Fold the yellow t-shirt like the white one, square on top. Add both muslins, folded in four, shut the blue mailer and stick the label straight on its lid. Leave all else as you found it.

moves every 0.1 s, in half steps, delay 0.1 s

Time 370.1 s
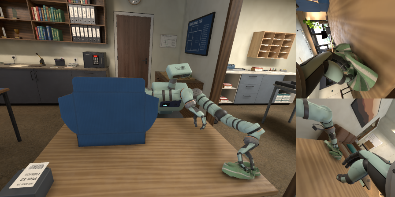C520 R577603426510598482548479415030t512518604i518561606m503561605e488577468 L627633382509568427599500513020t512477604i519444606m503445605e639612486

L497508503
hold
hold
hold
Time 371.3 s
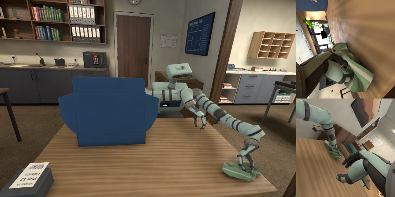C520 R577603426510598482548479415030t512518604i518561606m503561605e488577468 L628635381510568427599500513019t513476604i518445605m503445605e638611486

Lt500496500i500504500m500505500
Lt500496500i500504500m500505500
Lt500496500i500504500m500505500
Lt500496500i500504500m500505500
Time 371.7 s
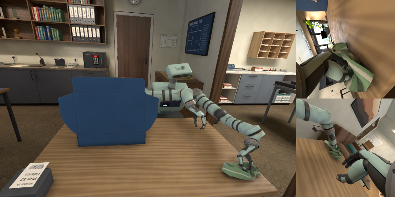C520 R577603426510598482548479415030t512518604i518561606m503561605e488577468 L628635381510568427599500513008t513471604i518450605m503451605e638611486

Lt500496500i500505500m500505500
Lt500496500i500505500m500505500
Lt500496500i500505500m500505500
Lt500496500i500505499m500505500
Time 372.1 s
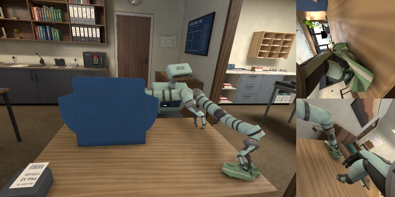C520 R577603426510598482548479415030t512518604i518561606m503561605e488577468 L628635381510568427599500513000t513468605i518455606m503457606e638611486

Lt500494500i500506499m500505500
Lt500493499i500506498
Lt501492497m500503498
Lt502483494i498510496m501506496
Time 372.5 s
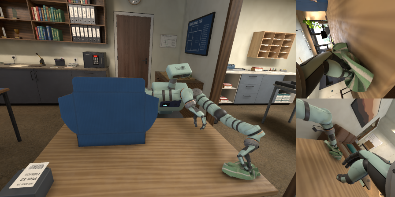C520 R577603426510598482548479415030t512518604i518561606m503561605e488577468 L628635381510568427599500513000t512468606i519457606m503460607e638611486

Lt503476490i497514494m501509495
Lt503475489i498515493m501509495
hold
Lt503475489
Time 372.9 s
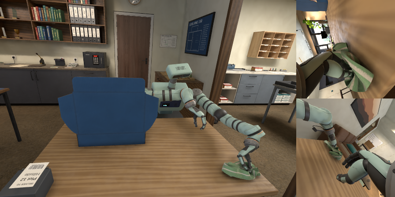C520 R577603426510598482548479415030t512518604i518561606m503561605e488577468 L628635381510568427599500513000t512467605i519459605m504461606e638611486

Li498515493
hold
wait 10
L496482512
L495470516500498500500
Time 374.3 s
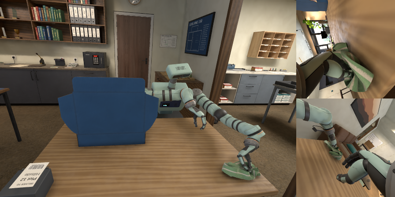C520 R577603426510598482548479415030t512518604i518561606m503561605e488577468 L627634381510568427599500513000t511467605i518458605m504461606e638611486

L497466516
L497464516
L496460520
L494458525
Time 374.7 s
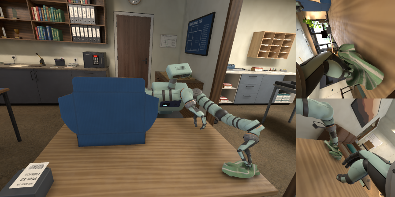C520 R577603426510598482548479415030t512518604i518561606m503561605e488577468 L627627384510568427599500514000t511466605i518458605m504461606e641612487

L494456527
L496460527
L497474518
hold
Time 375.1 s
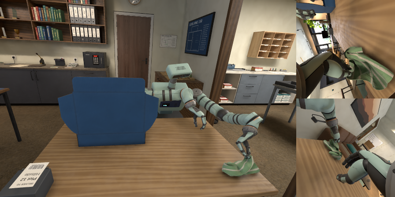C520 R577603426510598482548479415030t512518604i518561606m503561605e488577468 L626619389510568427599500514000t511466605i518458605m504461606e646613490

hold
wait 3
L499496503
hold
hold
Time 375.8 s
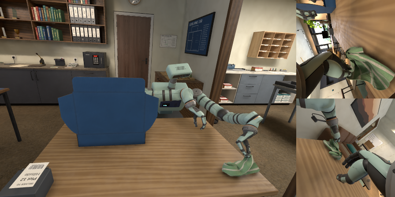C520 R577603426510598482548479415030t512518604i518561606m503561605e488577468 L626619389510568427599500514000t511466605i518458605m504461606e646613490

hold
L493484517504498501500
L488472533509496501500
L486468540511496503500
L487468538511496503500
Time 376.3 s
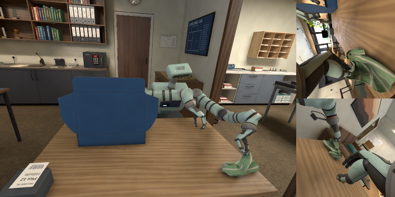C520 R577603426510598482548479415030t512518604i518561606m503561605e488577468 L625617392511570430599500515000t511466605i518458605m504461606e648613491

L487468538511496503500
L487468538511496503500
L487468538511496503500
L487468538511498503500
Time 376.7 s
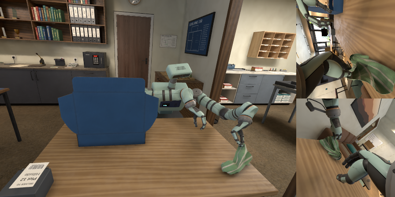C520 R577603426510598482548479415030t512518604i518561606m503561605e488577468 L623611400512576436598500519000t511466605i518458605m504461606e651611492

L487468538511498501500
L487470536511496501500
L490480522
L496492508503500501500
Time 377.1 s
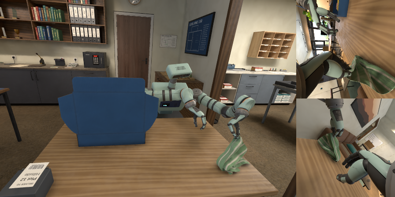C520 R577603426510598482548479415030t512518604i518561606m503561605e488577468 L620605408513581443598500522000t511466605i518458605m504461606e654607494

hold
L499496503
hold
hold
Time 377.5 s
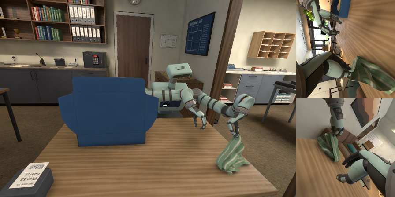C520 R577603426510598482548479415030t512518604i518561606m503561605e488577468 L620604409512582444598500522000t511466605i518458605m504461606e654607494

hold
hold
hold
R499498503
R499500503 L499492503
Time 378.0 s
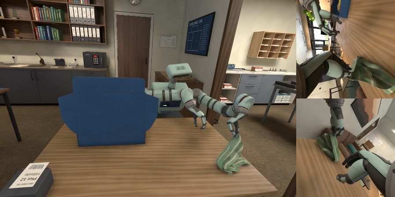C520 R577603426510598482548479415030t512518604i518561606m503561605e488577468 L620604409512582444598500522000t511466605i518458605m504461606e654607494

Re503502501 L499484504e497482503
Re501496504 L497476505e496472506
Re503492508 L497470505e492466507
R499502503e503492508 L497472505e487466506
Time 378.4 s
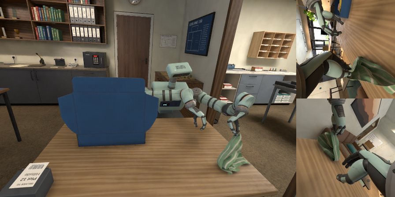C520 R577603425510598482548479415030t512518604i518561606m503561605e488576469 L620601409512582444598500521000t511466605i518458605m504461606e655603495

Re503488509 L499466503e484460509
R498502501e504486511 L499464503e482456510
Re503484514 L499460503497500499500e482452510
Re505482515 L499458503e480450509
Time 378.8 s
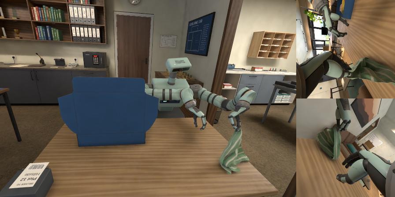C520 R577603425510598482548479415030t512518604i518561606m503561605e488572471 L620594409512582444598500521000t511466605i518458605m504461606e653594497

Re505482515 L499458503e477446508
Re505482515 L499456503e477444508
R499500503e507484515 L497456503e475446506
Re508482516 L499458503e475446506
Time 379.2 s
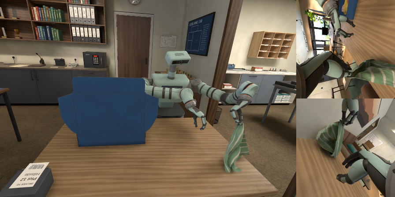C520 R577603426510598482548479415030t512518604i518561606m503561605e489567475 L620585409512581443598500521000t511466605i518458605m504461606e649582499

R497498503e508480516 L499460503e475446506
Re509482516 L499462503e475446506
R499498503e509484516 L497466503e474450504
R499496503e511486513 L499470503e475456502
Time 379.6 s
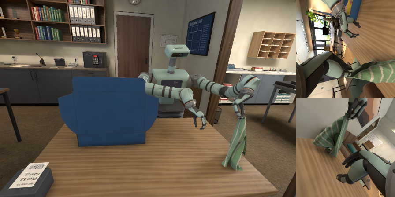C520 R577603426510598482548479415030t512518604i518561606m503561605e490562479 L620576409512581443598500521000t511466605i518458605m504461606e645571502

Re508488510 L498474501502500499500e477462499
Re507490508 L498478501e478468499
Re506494506 L498482501e483476499
R499492503 L499484503e485482499
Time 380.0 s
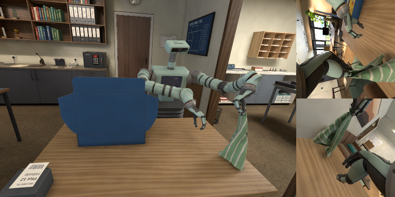C520 R577603426510598482548480415030t512518604i518561606m503561605e491558481 L620572409512582444598500521000t511466605i518458605m504461606e641563502

Le487492498
R499494503 L497496505
hold
hold
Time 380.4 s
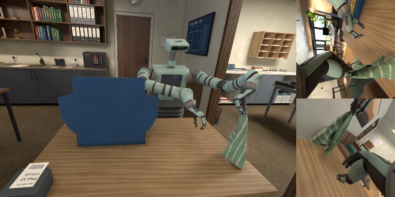C520 R577603426510598482549479415030t512518604i518561606m503561605e492557482 L620570409512582444598500521000t511466605i518458605m504461606e640561503

hold
hold
hold
hold
